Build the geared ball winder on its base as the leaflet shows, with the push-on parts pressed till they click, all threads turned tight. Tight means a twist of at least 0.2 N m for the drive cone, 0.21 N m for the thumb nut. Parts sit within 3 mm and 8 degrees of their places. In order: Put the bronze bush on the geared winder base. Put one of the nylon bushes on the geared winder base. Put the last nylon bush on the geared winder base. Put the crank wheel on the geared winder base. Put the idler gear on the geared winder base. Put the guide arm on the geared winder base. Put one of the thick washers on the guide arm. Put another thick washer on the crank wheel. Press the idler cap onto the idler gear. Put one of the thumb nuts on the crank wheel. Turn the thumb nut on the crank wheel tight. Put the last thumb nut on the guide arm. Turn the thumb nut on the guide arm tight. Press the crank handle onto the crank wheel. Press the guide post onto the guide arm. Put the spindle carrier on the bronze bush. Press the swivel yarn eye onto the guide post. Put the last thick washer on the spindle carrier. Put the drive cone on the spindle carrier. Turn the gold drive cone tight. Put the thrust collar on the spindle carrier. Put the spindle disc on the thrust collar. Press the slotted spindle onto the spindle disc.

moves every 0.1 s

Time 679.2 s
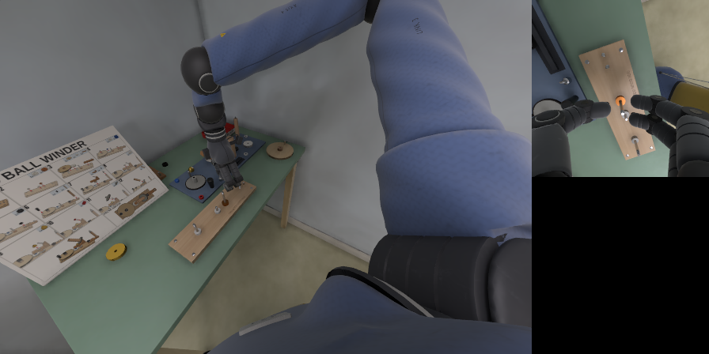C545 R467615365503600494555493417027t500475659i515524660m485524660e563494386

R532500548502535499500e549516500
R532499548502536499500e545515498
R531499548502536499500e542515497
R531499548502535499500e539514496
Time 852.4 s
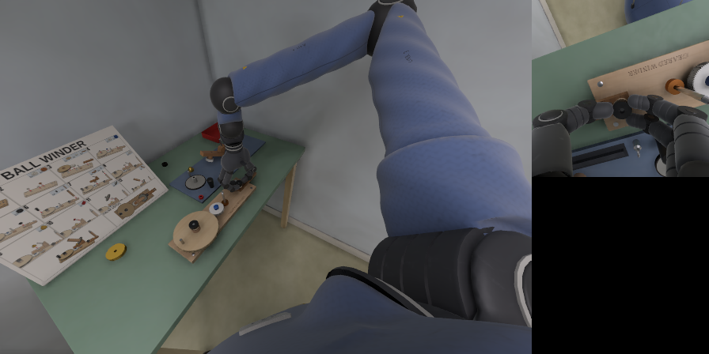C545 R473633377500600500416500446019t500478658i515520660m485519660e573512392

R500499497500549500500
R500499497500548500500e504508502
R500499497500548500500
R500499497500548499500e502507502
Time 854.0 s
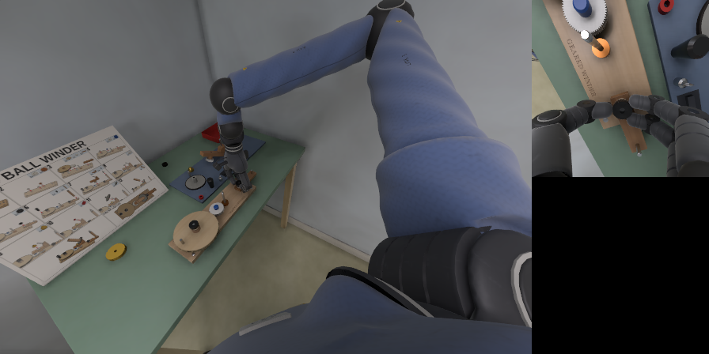C545 R473634376500600500440500580022t500477658i515522660m485521660e574514392

R500499499500479500500t500497500
R500499500500463500500m500502500e500495498
R500499500500454501500t500499500i500501500
R499498500501451501500e500495498
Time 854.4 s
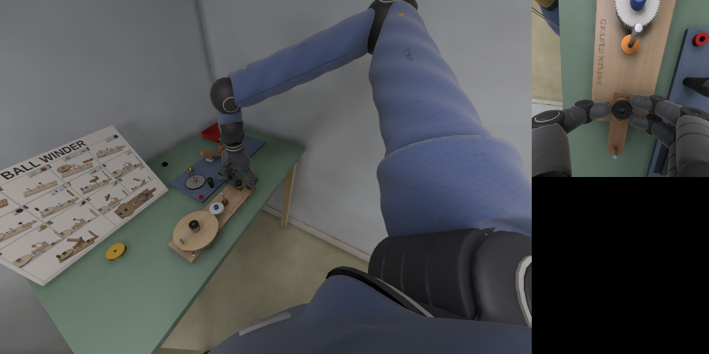C545 R474633376500600500411500545027t500475658i515524660m485523660e573510391

R500498500501452500500
R499498500500452500500e498493498
R499499500500452500500m500501500
R499499500500453501500e501503500
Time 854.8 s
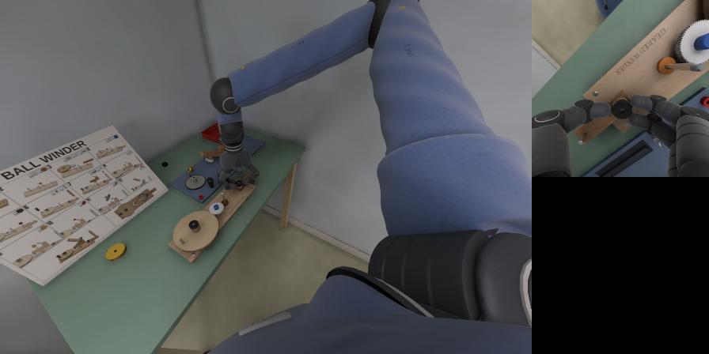C545 R473634377500600500403500476027t500474658i515524660m485524660e572507390

R499499499500453501500
R499499499500453500500
R499499499501453500500
R498498499501453501500e500495498
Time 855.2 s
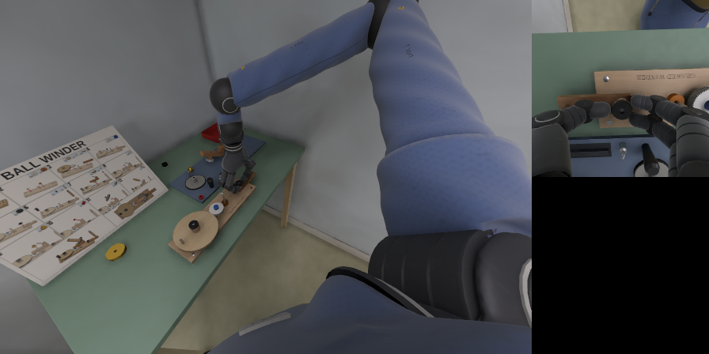C545 R473634377500600500448500414028t500474658i515524660m485524660e572507390

R499498499500452501500
R499498499500452500500
R499499499500452500500e498496499
R498499499500452501500
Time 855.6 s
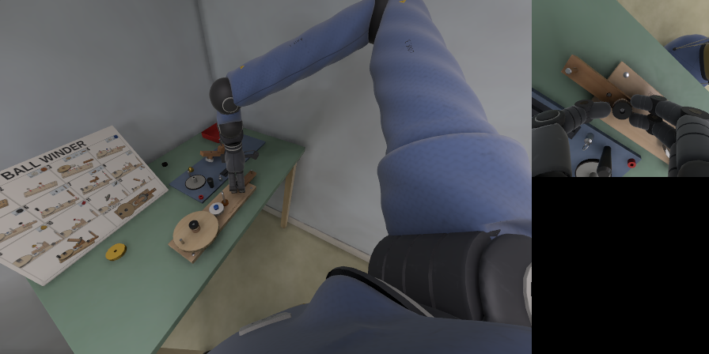C545 R473634377500600500508500400028t500474658i515524660m485524660e571504390

R499499498501452501500e499494498
R499499498501452500500
R499498498500452500500e497493498
R499498498500452500500
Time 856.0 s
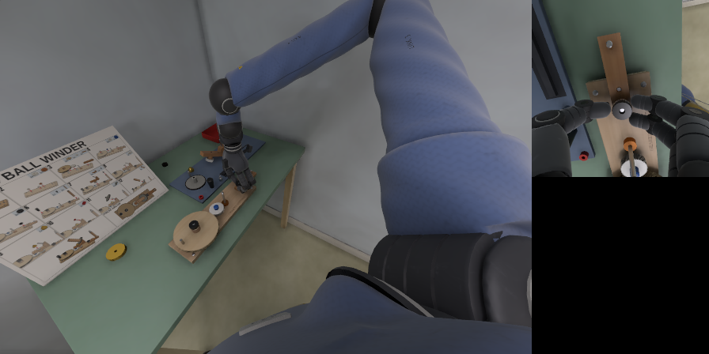C545 R472634377500600500571500430028t500474658i515524660m485524660e569501389

R499498498500451501500e499494497
R499499497500452501500
R500498498500452501500
R500498498501452501500e499493497
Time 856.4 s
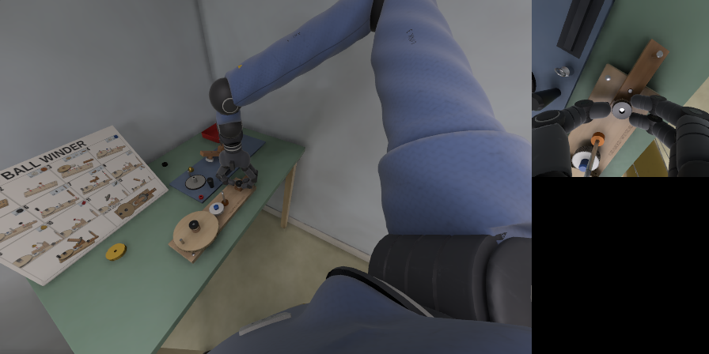C545 R472633376500600499600500502028t500474658i515524660m485524660e568498388

R500499498501452500500
R500499497500452500500
R500498498500452500500e499495498
R501498499500452501500
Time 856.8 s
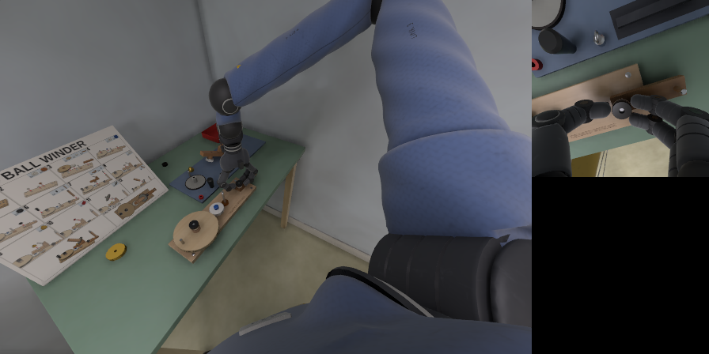C545 R473634376500600500580500560028t500474658i515524660m485524660e566495386

R500499499500452501500e498493497
R500499498500452500500
R501498498501452500500
R501498499500452501500e499494496
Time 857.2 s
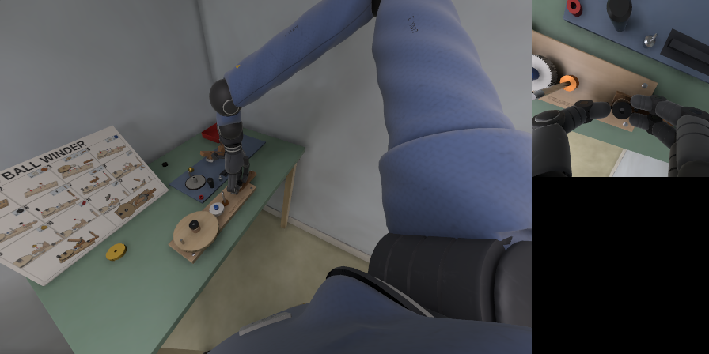C545 R473634376500600500512500599028t500474658i515524660m485524660e565491385

R500499499500462501500
R500499499500481500500
hold
hold
hold
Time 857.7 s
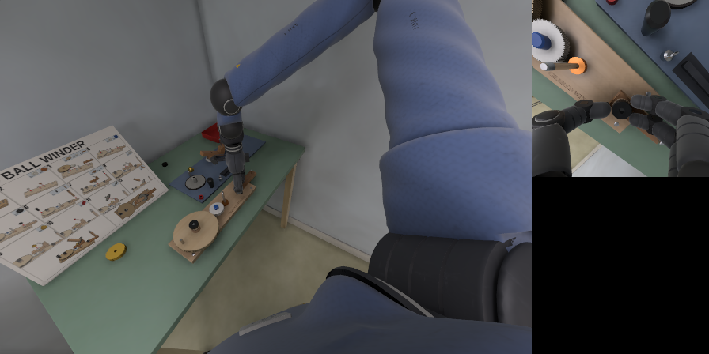C545 R473634376500600500486500599028t500474658i515524660m485524660e564489384

R499498499500501500500t500505501i500494500m500495500e504507503
R499498499500502500500e505512505
R500499499500505500500m500495500e506515506
R500500499500510500500t500498500i500499500m500499500e507516507
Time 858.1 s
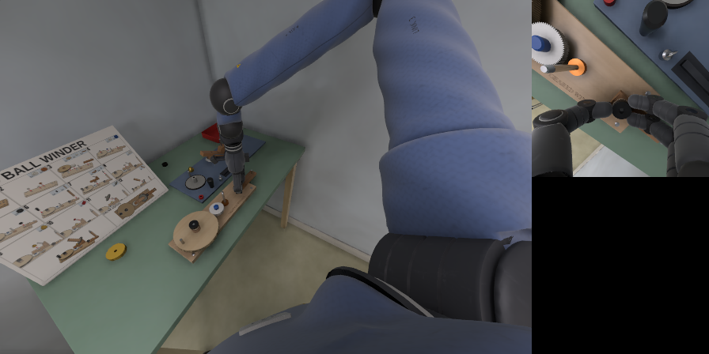C545 R473633376500600500490501599021t500477659i515520661m485521660e566492385

R500500499500525500500t500501498i500497498m500498499
R499500498500540499500t500505496i500495497m500496497
R499499498500547499500t500508496i500494497m500494497
R498499499500548499500e503509503
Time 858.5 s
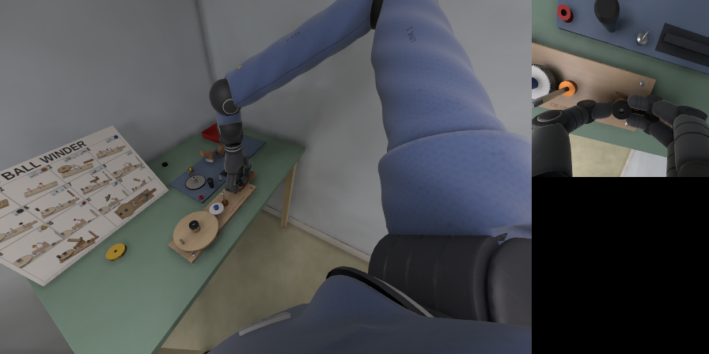C545 R473634376500600499539501592020t500478658i515519660m485520659e568498387

R499499499500548500500t500507497i500493497
R499498499501548500500m500495498e505509503
R499499499500548499500
R499499499500548499500e502508503
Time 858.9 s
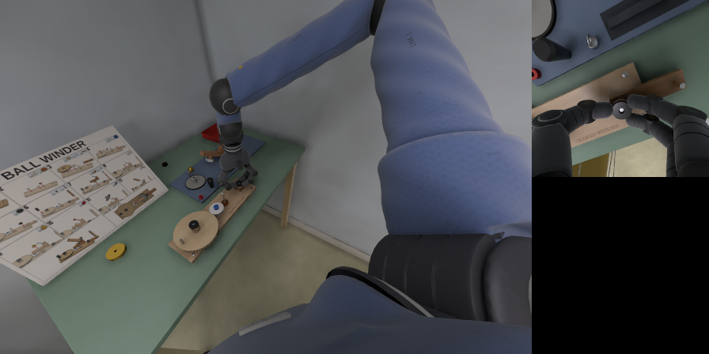C545 R472634376500600500590500544019t500478658i515519660m485519659e569501388

R499498500500548499500
R499498500500548499500e504508503
R499499500500548500500
R500499500500548500500e504508502
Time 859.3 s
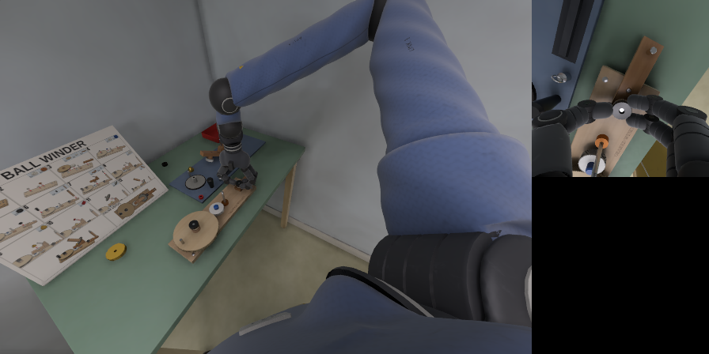C545 R472634376500600500597500475019t500478658i515519660m485520659e570504389

R500499500500548499500
R500499500500548499500
R500499500500548500500e505509502
R500498500500549500500
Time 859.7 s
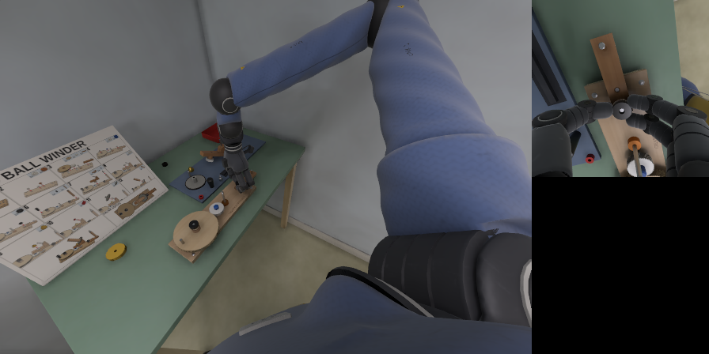C545 R473634377499600500557500418019t500478658i515519660m485520659e572507390

R500498499500548499500
R501499499500548499500e503508502
R501499499500548499500e500497499
R501498499500547500500
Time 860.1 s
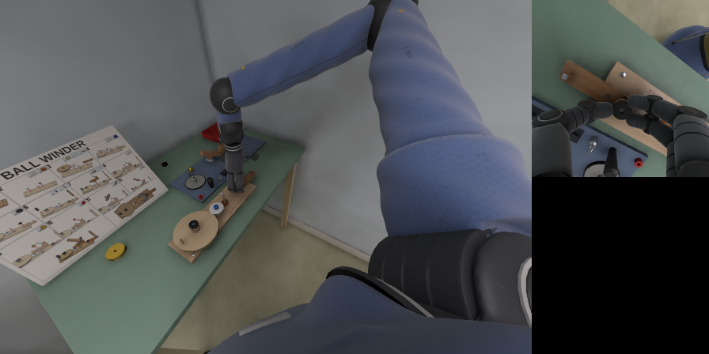C545 R473634377500600500489500401019t500478658i515519660m485520659e572508391

R501499499500546500500e503502500
R501499499500547500500
R501498498500548499500
R501499498500548499500e503510503
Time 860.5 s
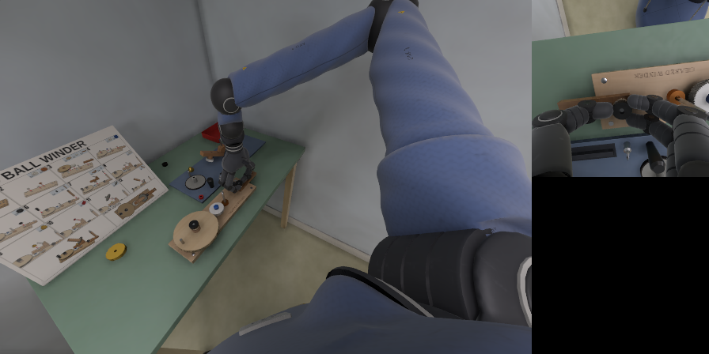C545 R473634377500600501434500425019t500478658i515519660m485520659e573510391

R500499498500548499500
R500499498500548500500e504508502
R500499498500548500500
R500499498500548500500e504506501
